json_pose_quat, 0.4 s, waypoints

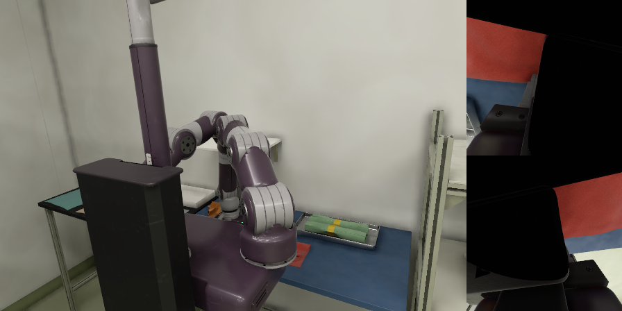R 356 97 840, 1 -2 -100, 4 -100 2, 33. L 464 102 838, 0 -2 -100, -6 100 -2, 27. Base. Camera -503 -461 1480, 82 51 -27, 51 -86 -6
{"right": {"position": [0.356, 0.097, 0.840], "rotation": [0.012, 1.000, 0.022, 0.007], "gripper": 0.033}, "left": {"position": [0.464, 0.102, 0.838], "rotation": [0.001, 0.030, -1.000, 0.008], "gripper": 0.027}, "base": [0.000, 0.000, 0.000]}

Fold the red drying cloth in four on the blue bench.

{"right": {"rotation": [0.012, 1.000, 0.022, 0.008]}, "left": {"position": [0.464, 0.102, 0.839], "rotation": [0.001, 0.034, -0.999, 0.003], "gripper": 0.030}, "base": [0.000, 0.001, 0.000]}
